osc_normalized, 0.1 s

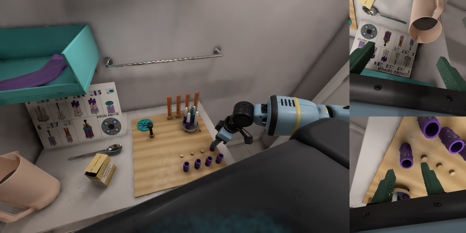R 368 -354 102, 22 15 -96, -59 81 -1, 46. L 355 348 431, 42 0 -91, 0 100 0, 110. Base. Camera 90 -30 642, 65 -26 -71, -37 -93 0

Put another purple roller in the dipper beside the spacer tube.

[0.000, 0.000, 0.000, 0.000, 0.000, 0.000, 0.17, 0.000, 0.000, 0.000, 0.000, 0.000, 0.000, -1.00, 0.000, 0.000, 0.000]
